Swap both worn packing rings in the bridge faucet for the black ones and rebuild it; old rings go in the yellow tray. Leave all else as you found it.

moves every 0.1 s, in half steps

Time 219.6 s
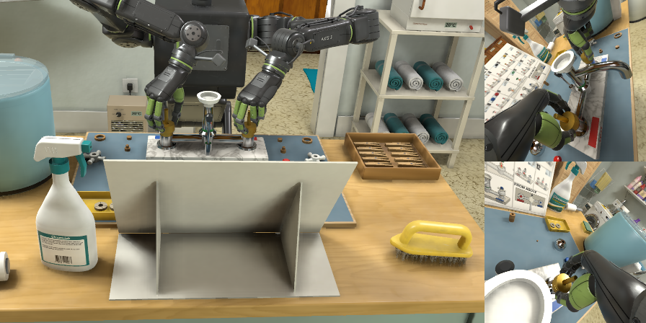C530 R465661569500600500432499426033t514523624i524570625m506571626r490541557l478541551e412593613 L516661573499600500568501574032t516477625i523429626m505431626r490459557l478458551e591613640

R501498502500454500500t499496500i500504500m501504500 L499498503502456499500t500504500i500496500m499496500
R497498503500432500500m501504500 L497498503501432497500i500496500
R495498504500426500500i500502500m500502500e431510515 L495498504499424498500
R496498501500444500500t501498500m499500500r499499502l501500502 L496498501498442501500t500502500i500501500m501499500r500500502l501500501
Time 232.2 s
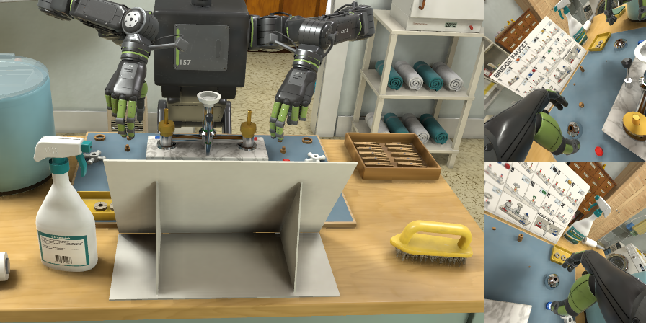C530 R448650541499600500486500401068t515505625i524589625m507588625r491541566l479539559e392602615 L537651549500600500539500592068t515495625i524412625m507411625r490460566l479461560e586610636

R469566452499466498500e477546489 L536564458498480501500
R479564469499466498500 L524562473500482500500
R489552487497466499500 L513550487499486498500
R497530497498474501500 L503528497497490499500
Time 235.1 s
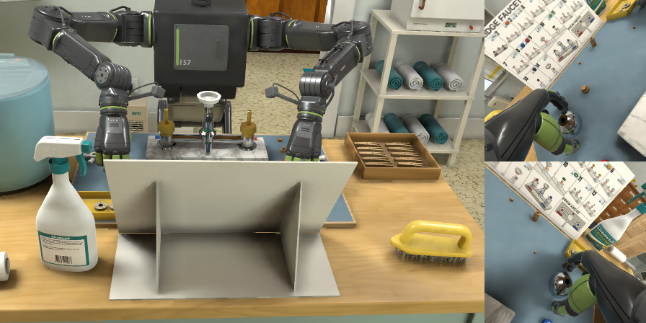C530 R444677533500600500516500401068t515505625i524589625m507588625r491541566l479539559e386617612 L543678541500600500525500597068t515495625i524412625m507411625r490460566l479461560e585620632

L499500503i500513500
Rt500510500i500488500m500488500 Lt500489500i500512500m500512500
Rt500509500 Lt500491500
Rt500498500i500498500m500499500 Lt500501500i499500500m500501500
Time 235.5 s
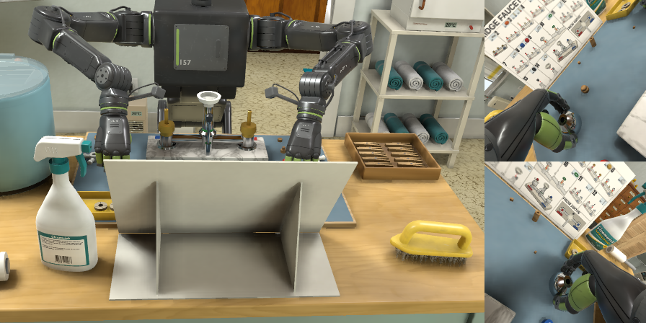C530 R444677533500600500516500401046t514515625i524576625m507576625r491541566l479539559e386617612 L543678541500600500525500597046t515485625i524424625m507424626r490460566l479461560e585620632

Rt501510498i499495499m499495498r500500498l500500499 Lt501489498i499506499m500506498r500499499l500500499
Rt502524495i499488498m499488497r500500497l500500497 Lt502475494i499513497m499512496r500500497l500500497
R501496502t503535490i498484496m499484495 L501496502t503466490i499518496m499516494l501500497
R501486502t503532491r499500497 L501484502t502468491m499515495r500500497
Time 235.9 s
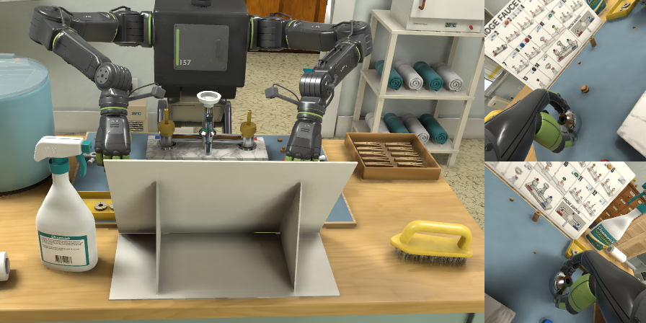C530 R444677533500600500516500401042t515517624i523574625m506574625r491540564l479539557e386617612 L543678541500600500525500597042t516482624i524425625m506425625r490460563l479461557e585620632

R501472502t503533491i498481496m500482495r499500497l501501498 L499472503t502467491i498519496m500517495r500500497l501499498
R499456504t502531492i499482496m500483495l501501498 L499456503t502470492i498518496m500516496r500500497l500500498
R499444504500498500500t502528493i499483497m500484496r500500497l501501498 L499444504t502473493i498517497m500514496r500500497l500500498e494476502
R503430509500496500500t501524494i499487497m500487496l500500498 L497428510t501476495i498513498m500512497r500500497l500500498e493468504
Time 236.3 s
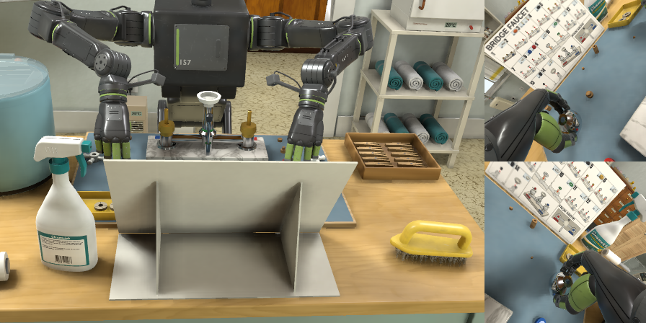C530 R444668534500600500517500402042t515517624i524574625m506574625r490540560l479540554e386614613 L543668542500600500525500597042t515483624i524426625m506426625r490460560l479460555e585617633

R506420519500492500500t501520496i498489498m500490497r500501497l500500498 L489418518t501480496i498511498m500510498l500499498e494464508
R516414539500486500500t500516497i499491498m500492498l500500498 L476414536t501484497i499510498m500508498r500499497l500499498e499462515
R524416557500482500500t500514498i499493499m500493498r500501497l500501498 L464416555t501486497i499509498m500507498l500499498e501458523
R534428575500482500500t500513498r500501498 L454428571t501488498i499508498m500506498e505460528
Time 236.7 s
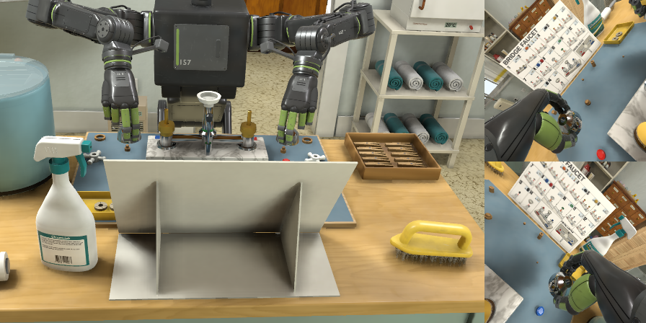C530 R448650543500600499528500404043t514516624i524573625m506574625r490541557l478541552e384608617 L537651550500600499525501597043t515484624i524426625m506426625r491459557l478459552e585608637

R537444584500482500500t501514498 L449444579502500499500t501487498r499499499l500499499e506464530
R541458589502482499500t501517497i499492498m500492498r500501499l500501499 L446458582t501481497i499510498m500508498e505468528
R541472589502482499500t501518497i499491498r500501499 L446472582t501477496i499511498m500510498r499498499e504474524
R534486573500484500500t501519497m500491498 L456488568t502476495i498512498m500510497e504482518
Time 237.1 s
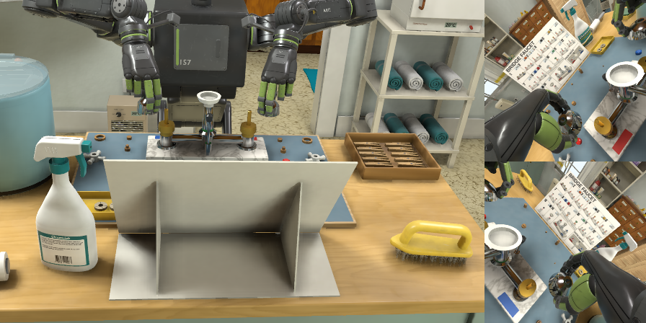C530 R456643561500600499540499408043t514516624i524573625m507574625r490542556l478542551e380603622 L525643567500600499525500597043t515484624i524426625m506426625r490458556l478458551e587601643

R523498554502488499500t502520496i498490498 L468500549i498512498e501490510
R512502528 L483502525t502478496e501496504
R505500509 L494500508t501479496m500509497e500498500
R501498502
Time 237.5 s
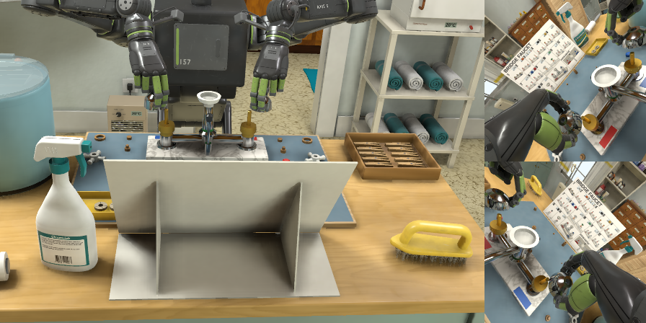C530 R459643566500600500543500410043t515516624i524573625m507574625r490543556l478542551e379602623 L522643571500600500525500597042t515484624i524426625m506427625r490457556l478458551e587600645

Lt501480497i499511498m500508498
R501498504 L497498503t501481497i499510498
R517498511 L482500508
R532502519 L467502514
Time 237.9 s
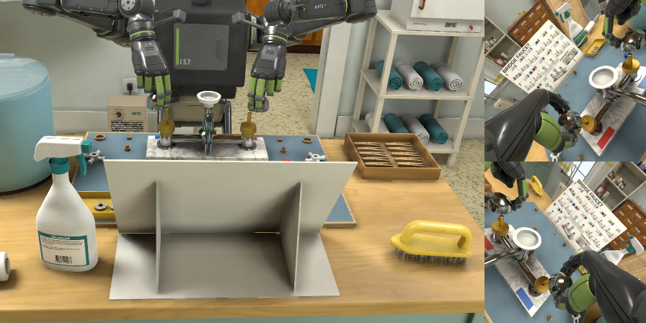C530 R461644568500600500543500410043t515516624i524573625m507574625r490543556l478542551e380601623 L520644572500600500525500597043t515484624i524426625m506426625r490457556l478458551e587599644

R532510519 L467508514t501482497
R524518515 L474516511
R513524508 L486524507m500507498
R503528503 L495528504
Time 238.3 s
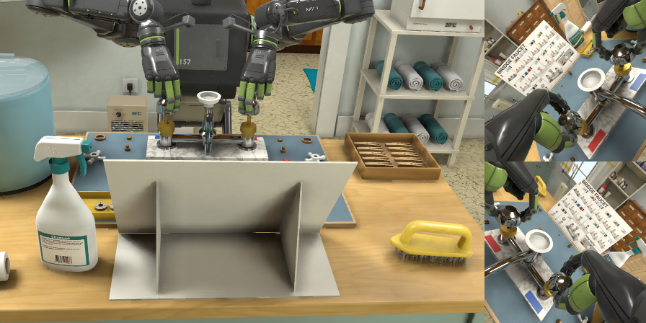C530 R465648570500600500543500410043t515516624i524573625m507574625r490543556l478542551e383601621 L515648574500600500525500597043t515484624i524426625m506426625r490457556l478458551e584599642

R498522501 L500522500
R497512499 L501512497
R497506497 L503506497
R497506497m500490497 L503506497
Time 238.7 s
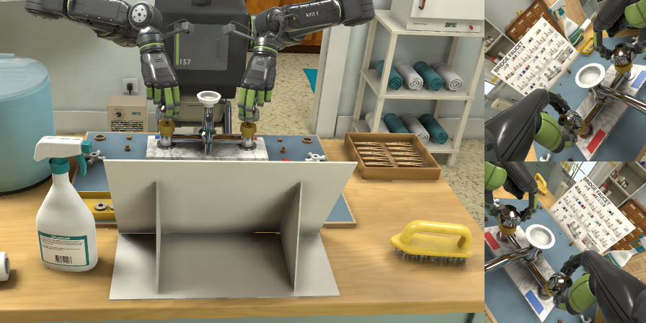C530 R465651569500600500543500410043t515516624i524573625m507574625r490543556l478542551e382603620 L516651573500600500525500597043t515484624i524426625m506426625r490457556l478458551e585601641

R499506498e501498502 L502506499
R501508502 L499508503e500500500
R501518504t501520496i499490498 L499518504e500500500
R499528504 L499528504
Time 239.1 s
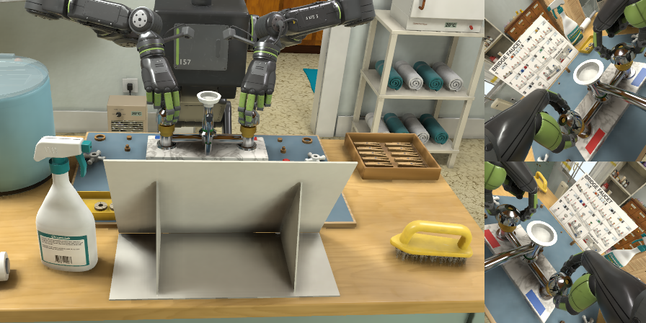C530 R465654569500600500543500410043t515516624i524573625m507574625r490543556l478542551e382603620 L516654573500600500525500597043t515484624i524426625m506426625r490457556l478458551e585601641

R499532503 L499532504
R501526502 L499526503
R501518502 L501518502
R499512504 L501512502
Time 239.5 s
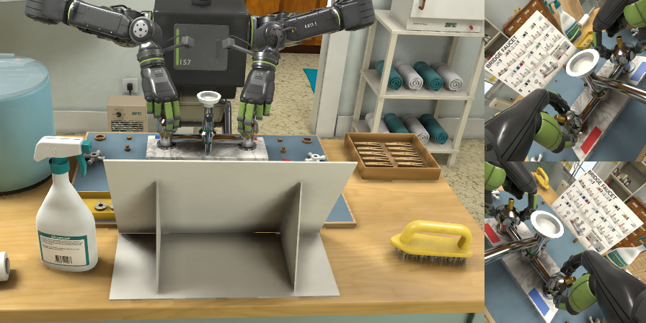C530 R465660569500600500543500410043t515516624i524573625m507574625r490543556l478542551e382606619 L516661573500600500525500597043t515484624i524426625m506426625r490457556l478458551e585603640

hold
R501500502
hold
hold
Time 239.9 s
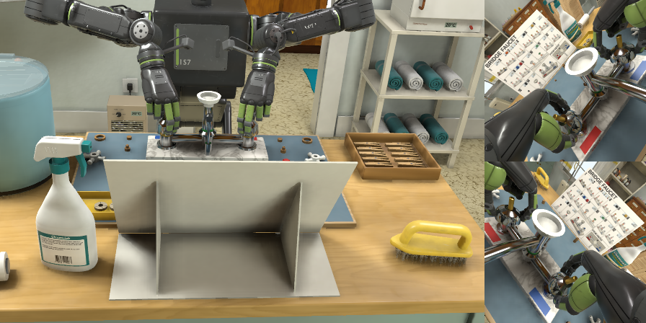C530 R465661569500600500543500410043t514516624i524573625m507573625r490543556l478542551e382606618 L516661573500600500525500597043t515484624i524426625m506426625r490457556l478458551e585604640

L501498502
hold
hold
Rt501519497 Lt502483497
Rt500509499i499495499m500495499 Lt501492499i499505499m500503499
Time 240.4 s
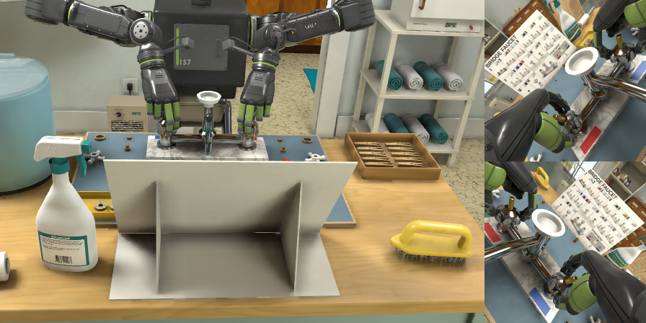C530 R465661569500600500543500410043t514516624i524573625m507573625r490543556l478542551e382606618 L516661573500600500525500597043t515484624i524426625m506426625r490457556l478458551e585604640

R499496503t500499500i500501500m500501500 L499494503t500501500i500499500m500499500
R499486503t500498500i500503500m500502500 L499486503t500502500i500497500m500497500
R499474503t500496500i500505500m500505500 L499474503t500504500i500496500m500496500
R499460503t500490500i500512500m500512500r500499502l500499502 L501462502t500510500i500488500m500488500r500501502l500501502
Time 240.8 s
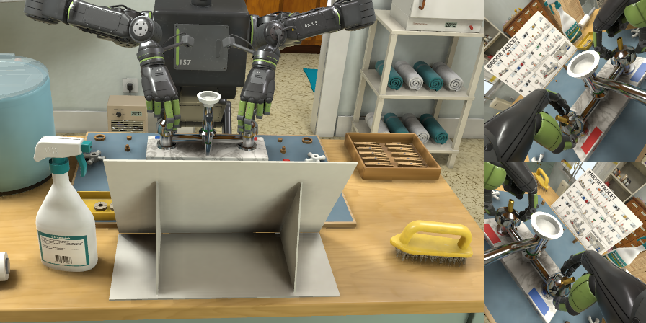C530 R465659569500600501543500410048t514513624i524576625m507576625r490543556l478542551e382605619 L516659573500600500525500597048t515486624i524424625m506424625r490457556l478458551e585603640

R501450502t500493500i500510500r500499504l500499503 L501450502t500507500i500490500m500490500r500501504l501502503
R501436502498502501500t501496500r500497505l501498506 L499438503r501503505l501502506e493474511
R494430502500504500500r500499506l500499504 L504432501500496500500r500501506l500500504
R470444493500506500500 L531446498500494500500r500500504l500500503
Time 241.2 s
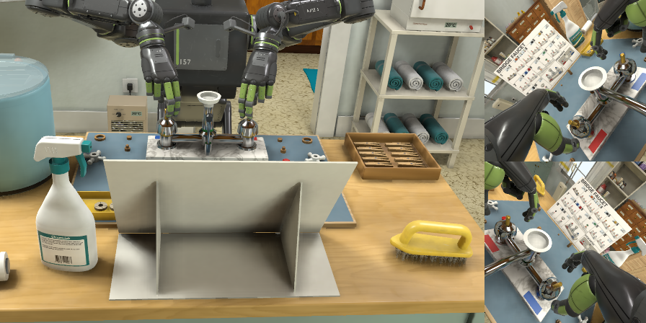C530 R465648569500600500542500409064t515507624i524586625m507586625r490540560l478540555e383601621 L516648573500600500524500597064t515493624i524414625m506414625r490460560l479460556e584598642

R441470482500508500500r500500504l500500502 L561468494500492500500r500499503l500500502
R418494475500510500500e455516528 L585494490500490500500t500499500r500500502
R407512470500510500500r500500502e449524530 L595512488500490500500r500500502
R404526472500510500500l501500501e450534528 L598526490500490500500l500500501
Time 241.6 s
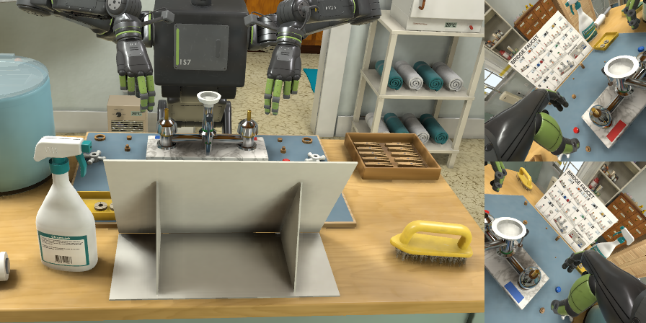C530 R449644564500600500536500407065t515507624i524586625m507587625r490540565l478540558e374604626 L533644571500600500517500599064t515493624i524414625m506414625r490460565l478460558e592603649

R406536471500508500500t500501500e452538527 L596536490500490500500r500500501
R411550474500508500500l500500501 L592548490500490500500
R419558475498510501500 L583558490500492500500l501501501e530536526
R434570480498510501500l500499501 L567570492499492498500e524532519
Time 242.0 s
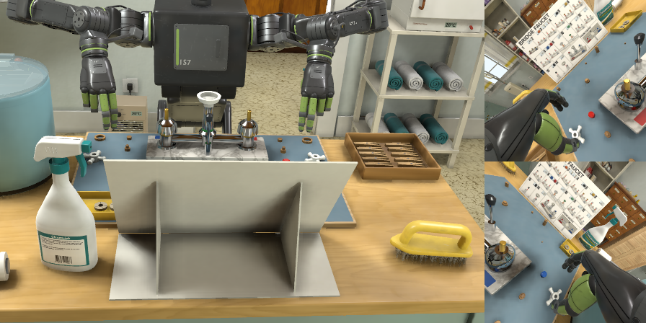C530 R430654557500600500530500404064t515507624i524586625m507587625r490540566l478540559e365612632 L552654569499600500510500599064t515493624i524414625m506414625r490460566l478460559e600611655

R451574485500510500500 L551574495499492498500e517530511
R472564493500508500500 L529562498500492500500
R487546498500506500500 L513544500500494500500
R497522503 L503522501
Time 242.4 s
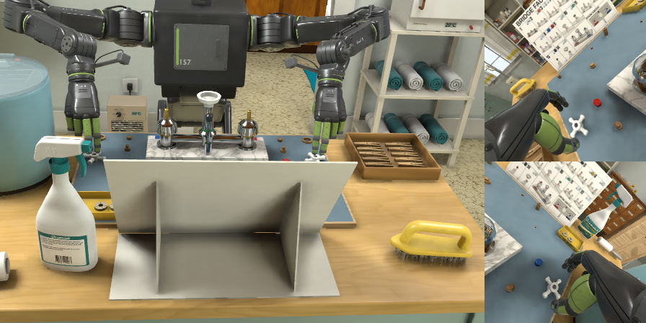C530 R423667555501600500524500403064t515507624i524586625m507587625r490540566l479539559e362618633 L560667568500600500505500600064t515493624i524414625m506414625r490460566l479461560e602616657

L499506503
L499498503
hold
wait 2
R500496500
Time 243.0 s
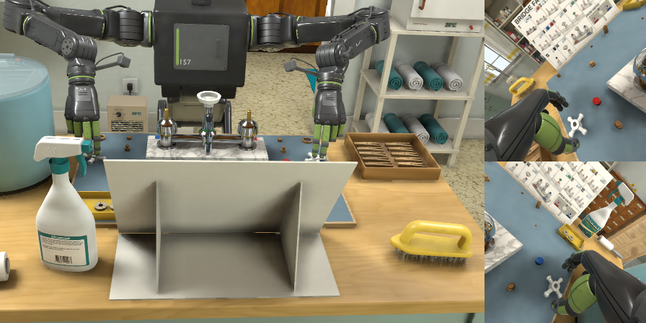C530 R423669555501600500524500403064t515507624i524586625m507587625r490540566l479539559e361618633 L560669568500600500505500600064t515493624i524414625m506414625r490460566l479461560e602617657

hold
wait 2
Lt500501500i499499500m500501500
Lt500505501i498494501m500511498
Lt500512500i495487500m499533479
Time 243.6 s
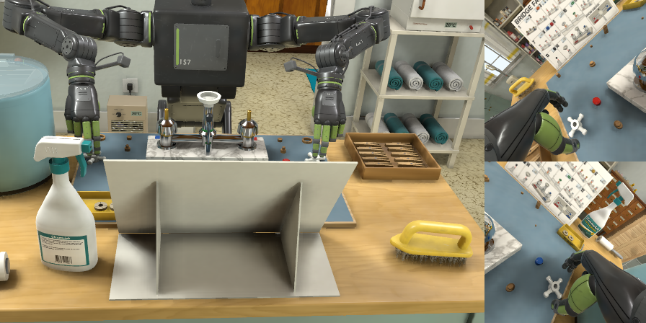C530 R423669555501600500524500403064t515507624i524586625m507587625r490540566l479539559e362618633 L560669568500600500505500600065t515494625i523412626m506416625r490460566l479461560e602617657

Lt500516499i494485499m500539461
Lt500514498i494487498m501529457
Lt500509498i496493498
hold
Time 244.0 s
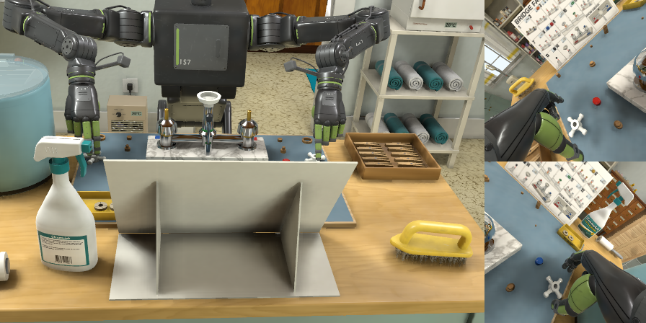C530 R423669555501600500524500403064t515507624i524586625m507587625r490540566l479539559e362618633 L560669568500600500505500600070t515511623i516396624m506456579r490460566l479461560e602617657

Lm500501494
Lm500500496
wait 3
Ri500501500
Rt499496501i498505501m499490497
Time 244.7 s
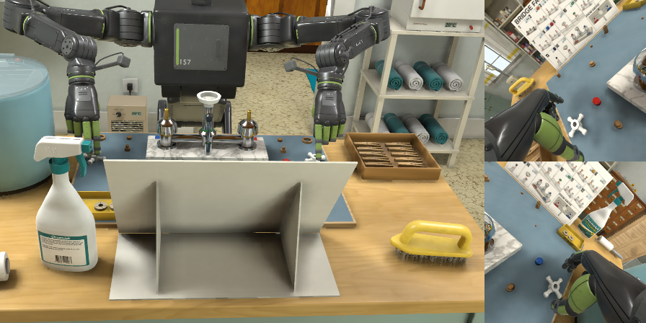C530 R423669555501600500524500403064t515507624i524586625m507587625r490540566l479539559e362618633 L560669568500600500505500600071t515512623i516396624m506456575r490460566l479461560e602617657

Rt500490501i496512501m498473486
Rt500484499i494513500m499463467
Rt501485498i494513498m500469457
Rt500490498i495508498m501483468
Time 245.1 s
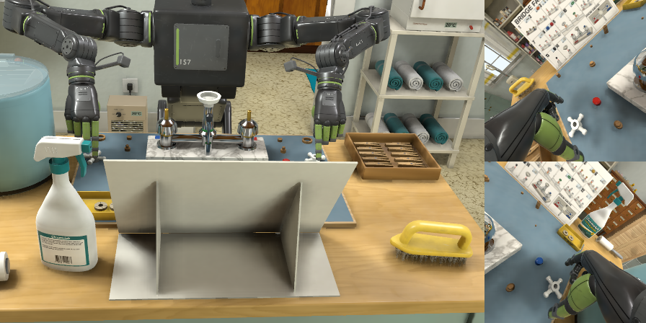C530 R423669555501600500524500403067t515493624i518601625m505549594r490540566l479539559e362618633 L560669568500600500505500600071t515512623i516396624m506456575r490460566l479461560e602617657

hold
Rm501498493
Rm501500495
hold
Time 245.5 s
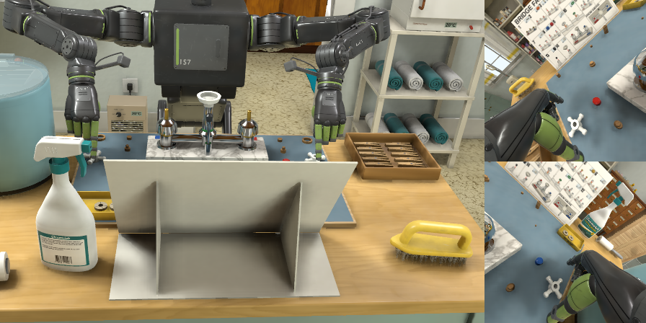C530 R423669555501600500524500403070t515488623i515603624m506543576r490540566l479539559e362618633 L560669568500600500505500600071t515512623i516396624m506456575r490460566l479461560e602617657

Rm500500498
hold
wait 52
R501508502498488501500t500507501i500492501 L499520503498514501500t500486501i499508501
R501518504498474501500t500511501i500488501 L498540505498530501500t500483501i499512501
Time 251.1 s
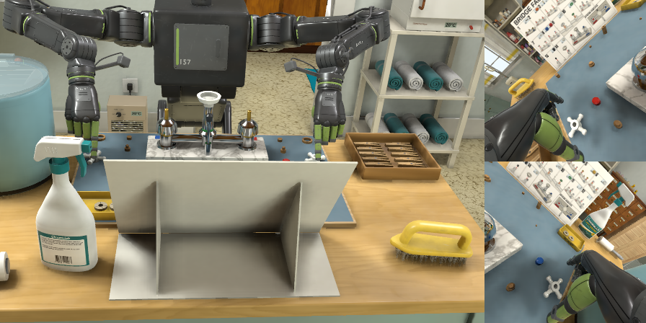C530 R423669555500600499527499404068t515489623i515602625m506543574r490540566l479539559e361619633 L559671568500600500509500600068t515510623i515398625m506456575r490460566l479461560e603618657

R499524504501468502500t500513501i500489500 L499540504500536500500t500484501i500512501
R499524504500468500500t500512500 L501524502500534500500t500487500
R499524504500468500500t500512500i500493499 L500510500498522501500t500486500i500507499
R499522503500470500500t500513500i500488500 Lt500487500i500509499
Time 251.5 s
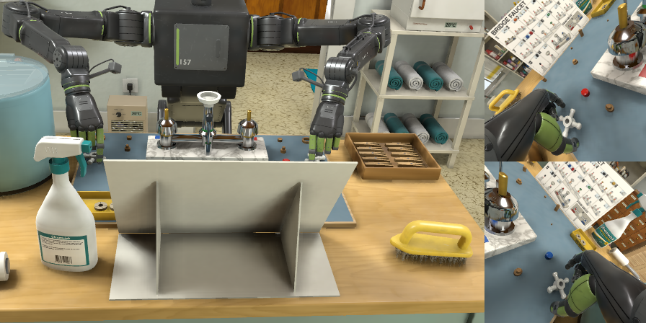C530 R423675556500600500549500413046t515505624i515589625m506543574r490540566l479539559e360623633 L559677568500600500531500595041t515490624i515411626m506456575r490460566l479461560e604622657

R501512502500482500500t500513500i500487500 L499498503t500490500i500510499
Rt500511500i500488500 Lt500498500i500512500
R501498502t500507499i500493499m500500499 Lt500499500i500505500
Rt500501500i500496500m499500500 Lt500499500i500505500
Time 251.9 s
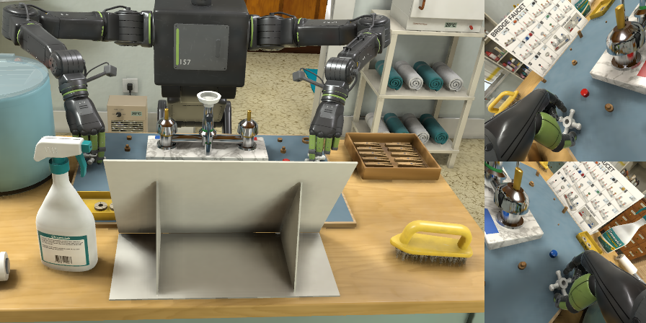C530 R423677556500600500556500417025t515519624i515574625m506543574r490540566l479539559e360624633 L559677568500600499531501595027t515482624i515424625m506456575r490460566l479461560e604622657

Rt500501500m500500501 Li500503500
Rt501509499i501489499m500500499r500500499l500500499 Lt501487498i501514498m500500497r500500498l500499498
Rt500504500i500495500m501500500r500500501l501500500 Lt500496500i500504500m500500499r500501500l500500499
Rt500511500i500489500 L501500502i500502500r500500501l500500501
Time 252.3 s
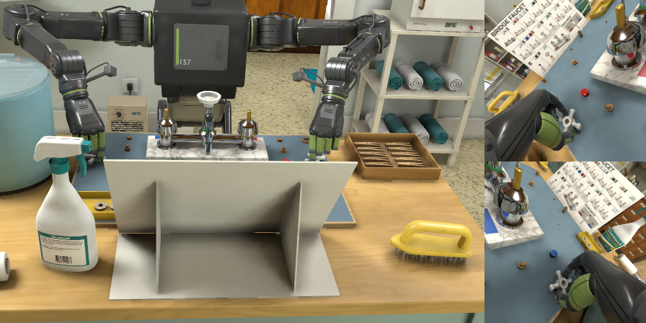C530 R423677556500600500556500417015t516525624i516567625m506543573r490540565l479539559e360624633 L559677568500600499531501595014t516474623i516433624m506456573r490460565l479461558e604622657

R501500502t499503500i499500500m500500501r500500501l500500501 L499500503502500499500t500493501i500507501m500500502l500500501
Rt500511498i501490498m500500499r500500498l500500499 L499500503t501490498i501511498m500500499r500499499l500500499
Rt502522493i503478492m500500497r500500497l500500497 Lt500498500i500502500m500500501r499500500l501500500
Rt504533486i506468485 L501498502t500499500i500502500
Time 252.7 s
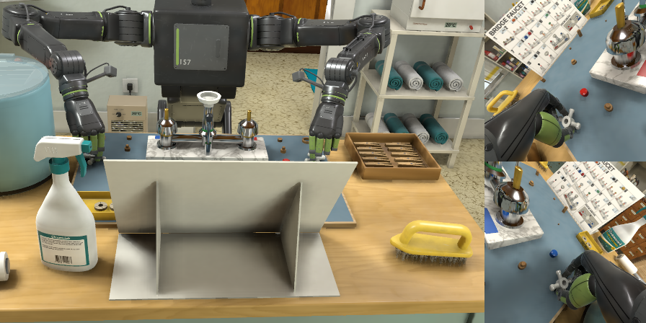C530 R423677556500600500556500417008t515530624i516562624m507543573r490540565l479539558e360624633 L559678568500600500531500595009t516471624i516437625m506456573r490459565l479461559e604622657

Rm500500497r500500497 Lt501486496i502514496m500500499r500500499l500500499
Rt504532486i506470486m500500497r500500497l501501497 Lt502472490i504527489m500500497r500500497l500500497
R498496501m500500497 L501496502t504467485i506532484
R498486501t504530487m500500497r500500497 L501486502t504468486i504531485m500500497r500500497l501499497
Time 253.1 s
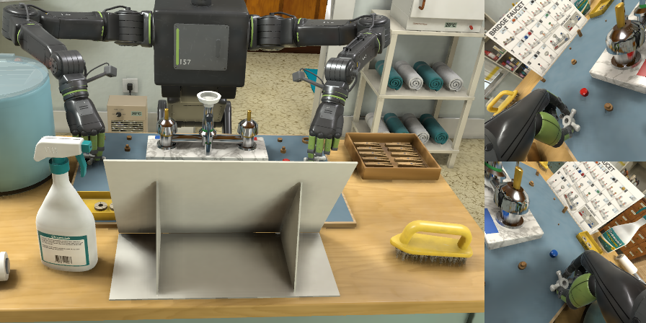C530 R423677556500600500556500417006t515532623i516561625m507543569r491540561l479540555e360624633 L559678568500600500531500595005t513468623i521439625m506456572r490460563l479461557e604622657

R501474502t503528488i505472487m500500497r500500497l500500498 L499472503m500500497r500500497
R501458504t503526490i505474489m500500497l500500498 L499458503t507469486m500500497l501499498e497482503
R501446504t502524491i504477490m500500497r500501497e503478503 L499446503t507471488i506528487m500500497r500500497l500500498
R508428504500498500500t502522492i503478491m500500497l500501498e508470499 L491428503500504500500t506474489i505526489m500500497l500500498
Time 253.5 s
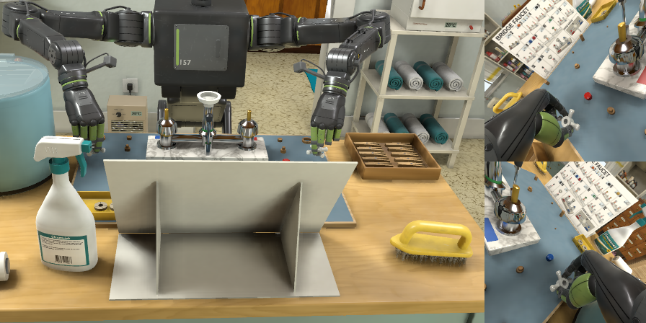C530 R423669556500600500556500417006t515531623i515561625m507544565r491540558l479540553e360621634 L559670568500600500531500595006t514468624i515438625m507456568r490460560l479460554e604619658

R522416507500494500500t502520493i504479492m500501498r499501498l500501499e514468493 L478416503500510500500t505476491i504524490m500500497r500499497l500500498
R547414514500490500500i503480492r499501499e524464483 L454414503500516500500t503478491i504522491m500500497l500499498
R568418519500488500500t502519494i503481493m499501499l500501499e531460479 L430418505500522500500t503479492i501521491m500500497r500499498
R586432523500486500500r500502499e539460472 L412432507500524500500t507475490i495525488m500499498r500499498
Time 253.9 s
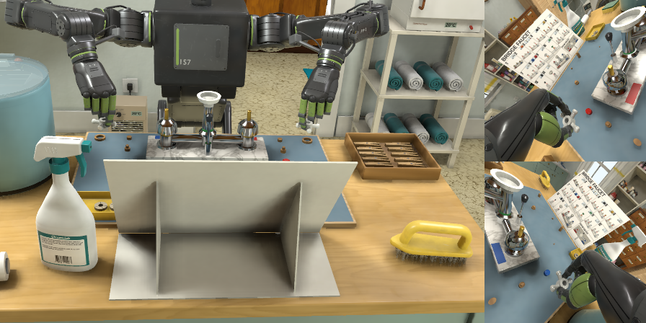C530 R430654557500600500560500420007t515531624i515561625m507544563r490541557l479541551e365614631 L552654568500600500540500592005t513468623i522439625m507456565r490459558l478459552e600612655

R596446528500486500500e545462470 L400446509500522500500t508473489m500499498l500499499
R603460530500486500500e550462468 L395460509500522500500t506475490i503524490r500499499
R601472529502486499500 L396472510500522500500t503476491i504522491r500498499
R584486524499488498500 L414488508500518500500t502477492i501521491
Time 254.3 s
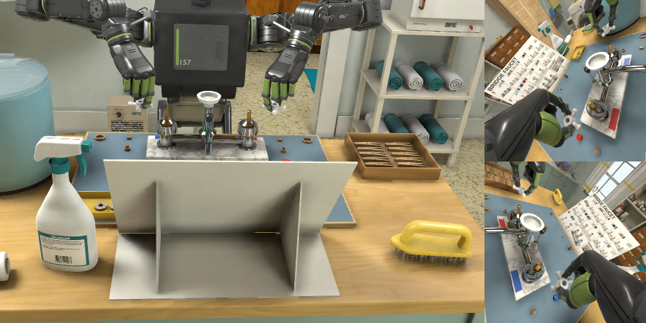C530 R451644563499600500568500427007t515531624i515561625m506545563r490543556l478542551e375606624 L531644570500600500555500584006t517468624i523439625m507455563r490458556l478458551e591605646

R561498517499492498500 L439500506500514500500t505473489i496526487
R531502510t503520493i504480492 L467502503i503525488
R510500505 L488498502t504475490i504522490
Lt503477491i504521491
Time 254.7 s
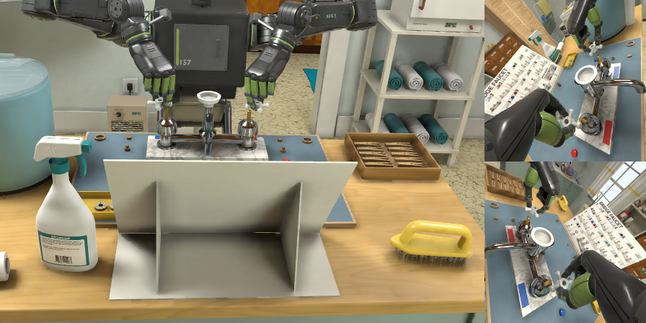C530 R462643566500600500572500430007t515531624i516561625m506545563r490543556l478542551e379604622 L520644570500600500561499579007t518469624i515439624m507455562r490457556l478458551e588604642

Rt503521492i502479491 Li504520492
R499498504 L499498504t502478492
R506500513 L491500511t501478492
R514502523t503523492i504478491 L481502519
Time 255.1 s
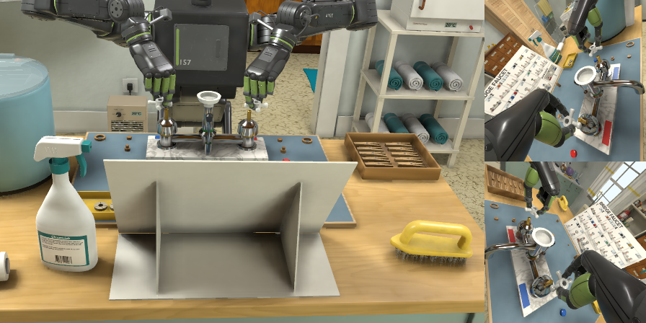C530 R462644567500600500571500430007t515531624i515561625m506545563r490543556l478542551e379604622 L519644571500600500561500579007t518469624i518439625m507455562r490457556l478458551e588604642

R517504524t503523491 L480504522t502477491i502521491
R512504517i504477490 L485506518
R507506508i504478491 L492508507e498496501
R502506499t503523492 L497508499t502476491i502523491e497496499
